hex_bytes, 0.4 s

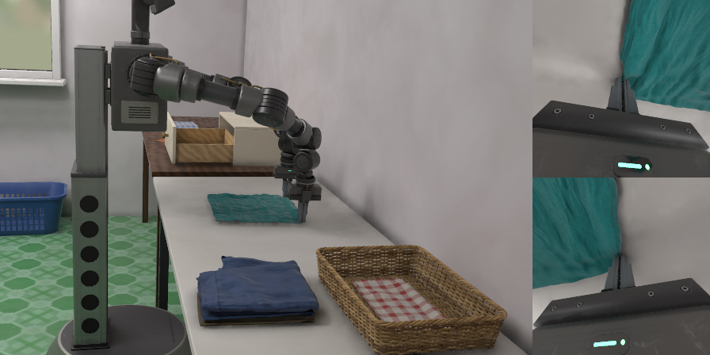R 164 652 2034, -1 100 0, 99 1 16, 2. L 118 652 2321, -1 100 0, -98 -1 -18, 2. Base. Camera 666, 1 24 97, 100 -6 0

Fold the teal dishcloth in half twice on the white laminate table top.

7F87E47B67FA806801F937FA8217BF800800800F83800800800
